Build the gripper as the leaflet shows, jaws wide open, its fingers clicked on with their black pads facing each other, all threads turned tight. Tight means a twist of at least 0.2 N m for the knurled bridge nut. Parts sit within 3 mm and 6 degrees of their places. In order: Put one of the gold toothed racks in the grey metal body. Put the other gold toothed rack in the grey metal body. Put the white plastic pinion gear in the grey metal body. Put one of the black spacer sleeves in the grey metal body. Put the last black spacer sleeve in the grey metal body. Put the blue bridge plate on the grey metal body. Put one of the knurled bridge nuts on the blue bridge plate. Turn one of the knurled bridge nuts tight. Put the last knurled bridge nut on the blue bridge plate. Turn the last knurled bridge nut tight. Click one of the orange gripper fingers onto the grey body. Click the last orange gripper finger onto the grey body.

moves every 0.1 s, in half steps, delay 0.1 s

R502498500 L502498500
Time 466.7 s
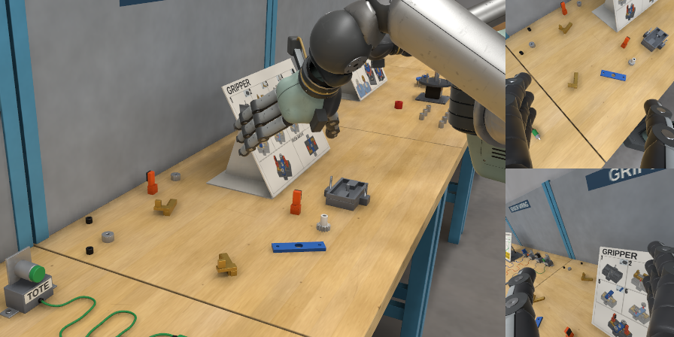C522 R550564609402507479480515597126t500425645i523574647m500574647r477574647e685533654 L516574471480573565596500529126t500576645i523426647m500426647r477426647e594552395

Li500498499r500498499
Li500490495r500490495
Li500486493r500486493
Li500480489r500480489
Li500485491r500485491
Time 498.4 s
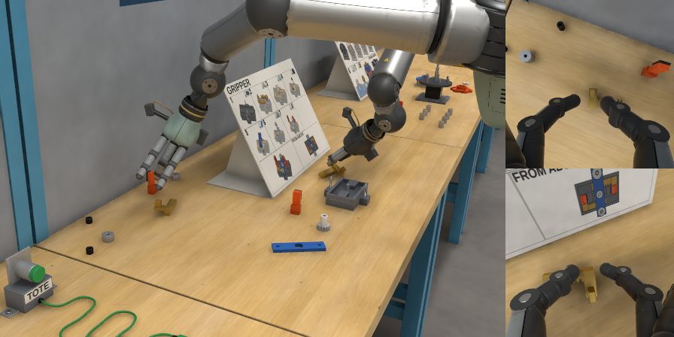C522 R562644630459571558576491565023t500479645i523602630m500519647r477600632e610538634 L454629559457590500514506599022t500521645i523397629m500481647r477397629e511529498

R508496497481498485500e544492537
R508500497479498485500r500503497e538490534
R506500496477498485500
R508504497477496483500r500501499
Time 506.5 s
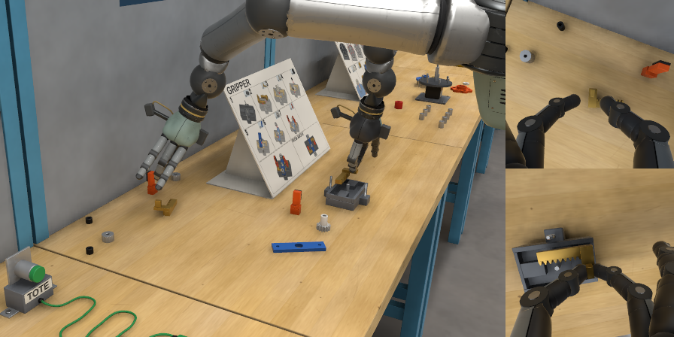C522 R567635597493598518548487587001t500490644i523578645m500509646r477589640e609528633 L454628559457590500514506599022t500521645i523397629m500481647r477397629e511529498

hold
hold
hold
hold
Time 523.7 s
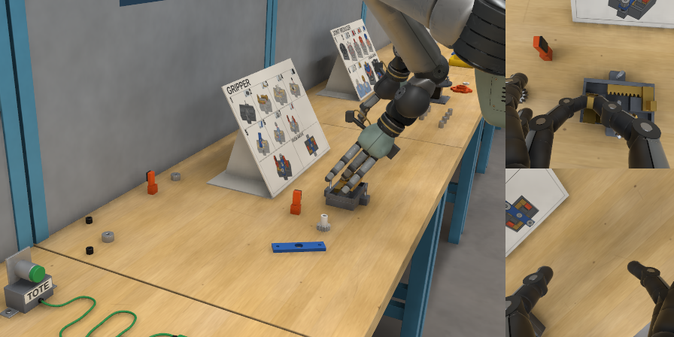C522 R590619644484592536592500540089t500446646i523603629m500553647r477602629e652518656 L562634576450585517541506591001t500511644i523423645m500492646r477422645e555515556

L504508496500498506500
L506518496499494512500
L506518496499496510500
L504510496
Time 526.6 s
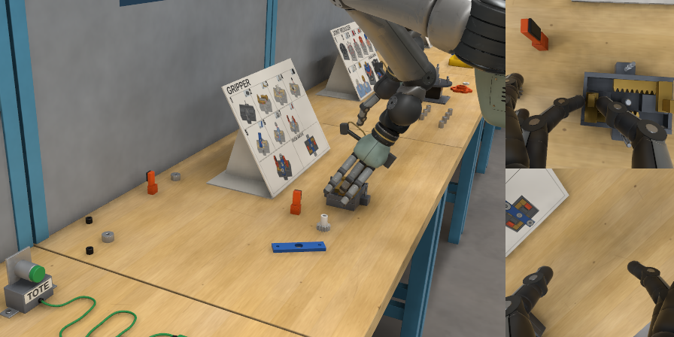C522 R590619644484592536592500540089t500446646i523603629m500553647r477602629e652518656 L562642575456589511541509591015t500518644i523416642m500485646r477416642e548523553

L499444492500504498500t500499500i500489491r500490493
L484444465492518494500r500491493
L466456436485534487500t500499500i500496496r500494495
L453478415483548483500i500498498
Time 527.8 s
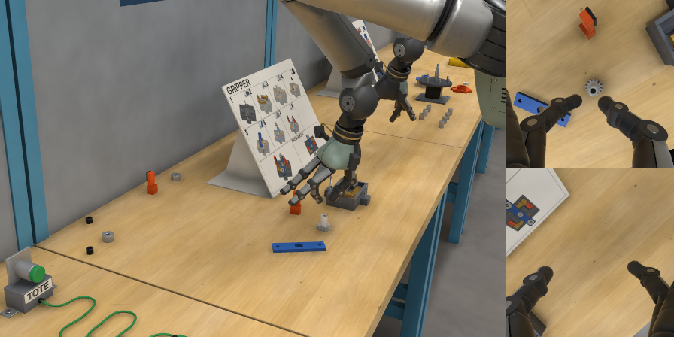C522 R590619644484592536592500540089t500446646i523603629m500553647r477602629e653518656 L546634545484598516589507545018t500519645i523402633m500483647r477398629e513515499

L502498500
hold
L500500496t500502501m500498500
L502508498t500504501m500495500
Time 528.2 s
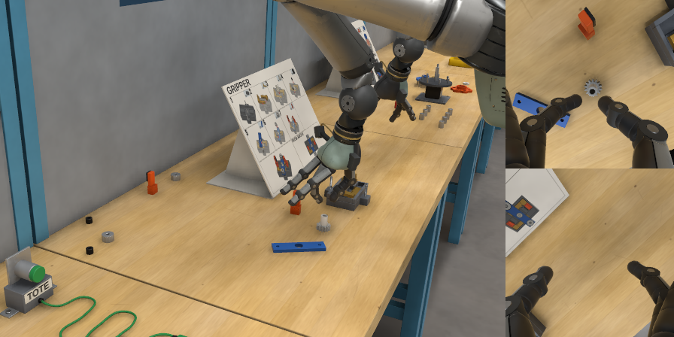C522 R590619644484592536592500540089t500446646i523603629m500553647r477602629e652518656 L546634545485598516589507545018t500519645i523402633m500483647r477398629e513515498

L502520500t500504500e494530500
L502530502e489550491
L502536500e489564491
L502538498e491560489
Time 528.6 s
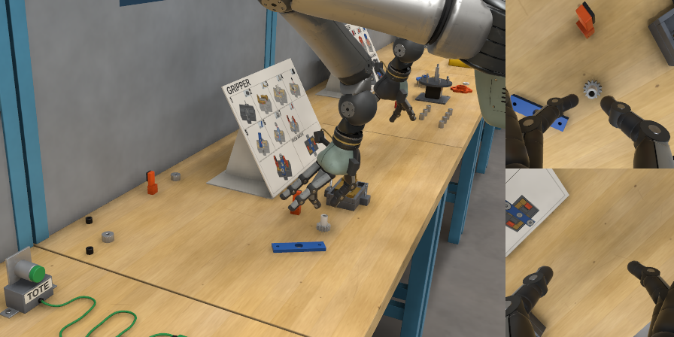C522 R590619644484592536592500540089t500446646i523603629m500553647r477602629e652518656 L546638545485598516589507545026t500522645i523402633m500479647r477398629e512521498

Re494496498 L502534498500500500500e493558486
L502524500e493546486
L502518498e497534488
Le496518494
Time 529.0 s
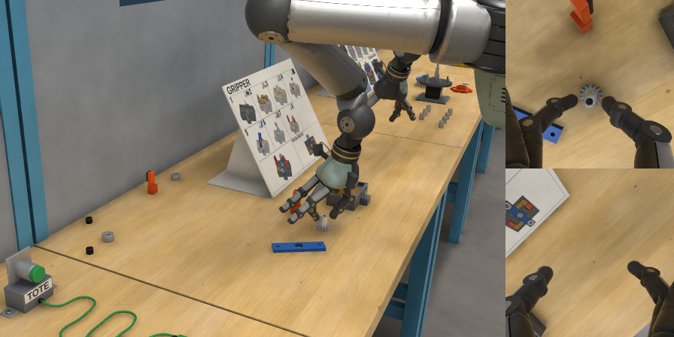C522 R590619644484592536592500540089t500446646i523603629m500553647r477602629e652517655 L546646546485598515589507546027t500523645i523402633m500478647r477398629e510534495

hold
hold
hold
L500498498t500498500m500502500
Lt500495500m500506500e497510490
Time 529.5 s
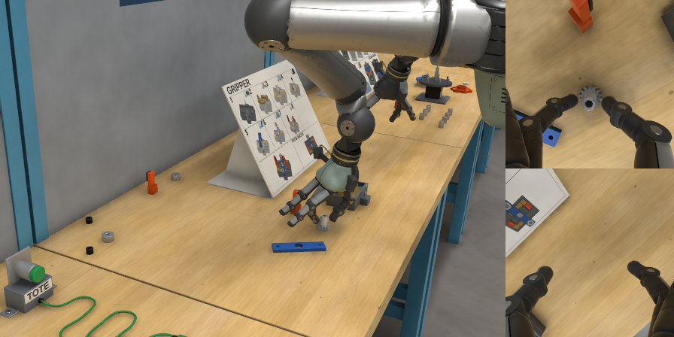C522 R590619644484592536592500540089t500446646i523603629m500553647r477602629e652517655 L546647546485598516589507546027t500523645i523402633m500478647r477398629e510535494

hold
Lt500495500m500506500
L500498500t500495500m500506500
Lt500495500m500506500
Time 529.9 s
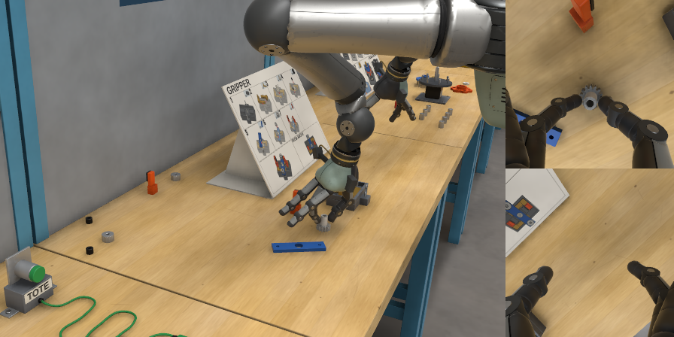C522 R590619644484592536592500540089t500446646i523603629m500553647r477602629e652517655 L546647545485598516589507546016t500518645i523402633m500485647r477398629e510536493

Lt500495500m500505499
Lt500496498i500496496m500508496r500500501
Lt500487494i500498498m500521489r500502502
Lt500479489i500501501m500532481r500506505
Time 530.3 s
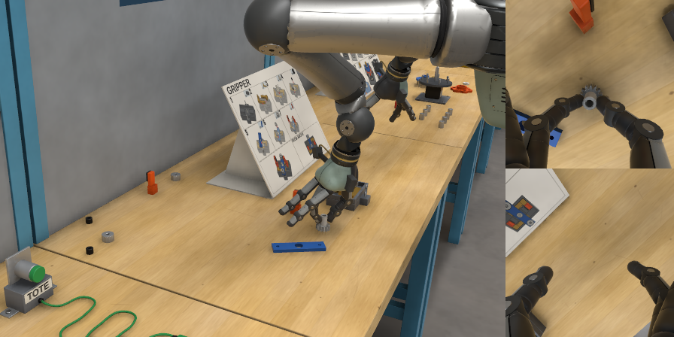C522 R590619644484592536592500540089t500446646i523603629m500553647r477602629e652517655 L546647546485598516589507546011t500516645i523402633m500487647r477397629e510536493

L502494498t500477488i500504503m500533480r500506505e500504496
Re496500500 L502486500i500505504m500533480r500506505e498504494
L504468504498502500500i500505504r500506505e500490498
R500496498500500500500 L509452515500506500500i500505503r500507505e499470514
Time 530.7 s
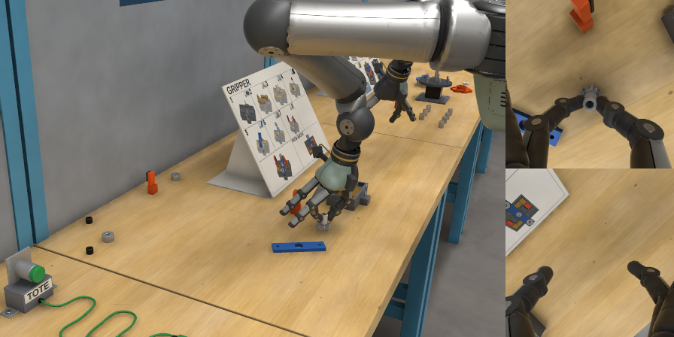C522 R590619644484592536592500540089t500446646i523603629m500553647r477602629e653518655 L546645546485598516589507546008t500514644i523406637m500488646r477403634e510536492

L525454546500514500500i500503502r500507504
L541456585500522500500i500503502r500507504
L550462603498528500500i500504503r500507504
L552468603498528500500i500503502r500507504
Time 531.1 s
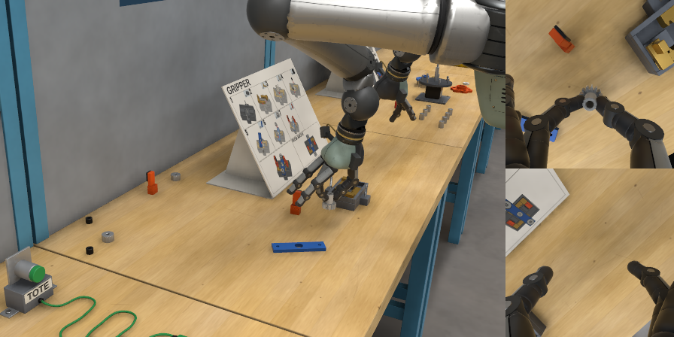C522 R590619644484592536592500540089t500446646i523603629m500553647r477602629e652517655 L552635558487598517594507534008t500514644i523411640m500488646r477412640e513529507

L552470601500528500500i500501500r500507504
L548474593502526500500i500498499r500506503
L539494575502522500500
L529514556502516500500e525506546
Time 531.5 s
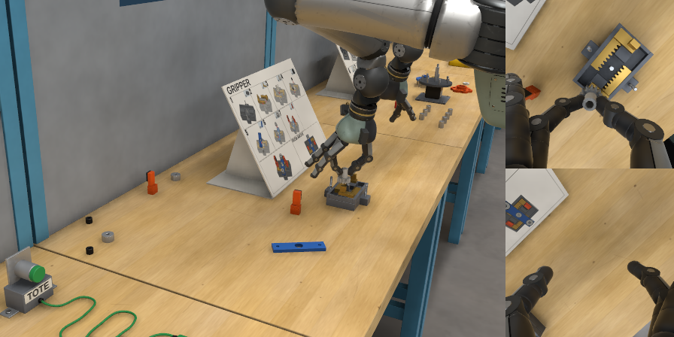C522 R590619644484592536592500540089t500446646i523603629m500553647r477602629e652517655 L563629580490598519599507514008t500514644i523415643m500488646r477420644e521527524

L514524529502510500500e516514529
L504524506
L500516496
hold
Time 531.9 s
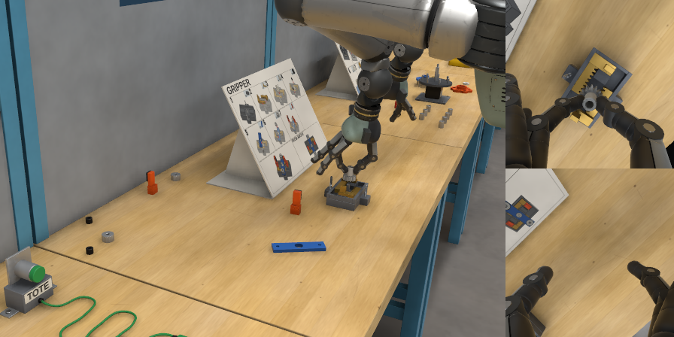C522 R590619644484592536592500540089t500446646i523603629m500553647r477602629e652517655 L566634586491598520599507508008t500514644i523413641m500488646r477421645e523529528

hold
hold
L502500498502486502500
L502502498502474502500
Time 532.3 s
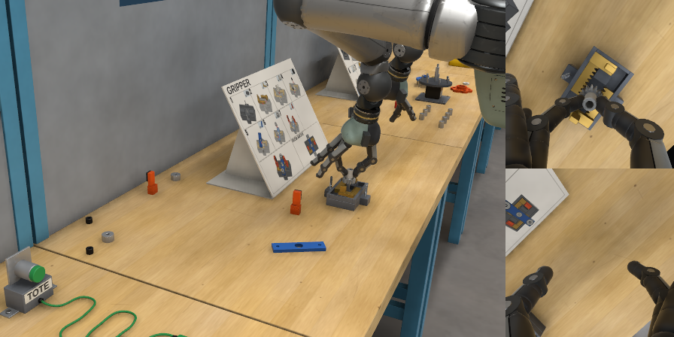C522 R590619644484592536592500540089t500446646i523603629m500553647r477602629e652517655 L565635586491598520599507509008t500514644i523413641m500488646r477421645e523530529

L504504498502480502500
L502506498
L500508496
L500508496
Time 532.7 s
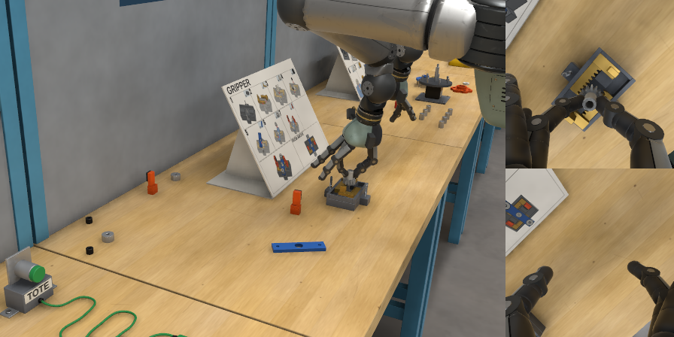C522 R590619644484592536592500540089t500446646i523603629m500553647r477602629e652517655 L566636586488597520597508521008t500514644i523413641m500488646r477421645e524531531

L500510496
L500514498
L500516498
L500514498
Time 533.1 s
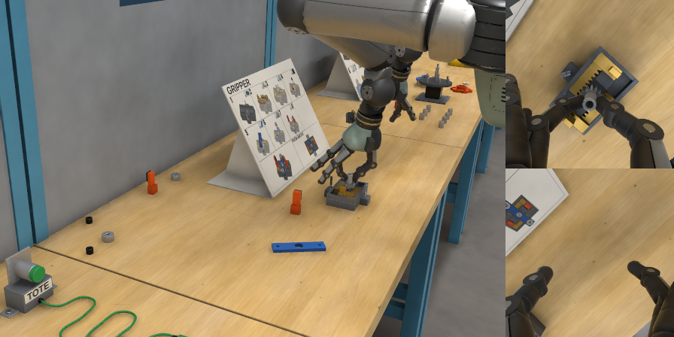C522 R590619644484592536592500540089t500446646i523603629m500553647r477602629e652517655 L566639586488597520597508521008t500514644i523413641m500488646r477421645e524533531

L500514498
L502514496
L502508496
hold
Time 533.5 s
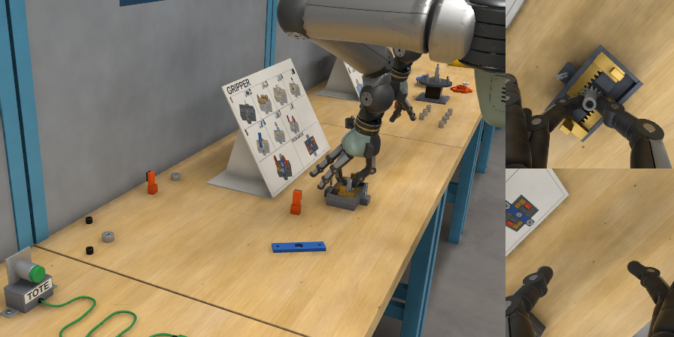C522 R590619644484592536592500540089t500446646i523603629m500553647r477602629e652517655 L566642586488597520597508521008t500514644i523413641m500488646r477421645e525536531

hold
R500498498 Lt500489496i500499500m500518492
Lt500500501m500501500
L500500498t500501500m500499500
hold
Lt500501499i500502501
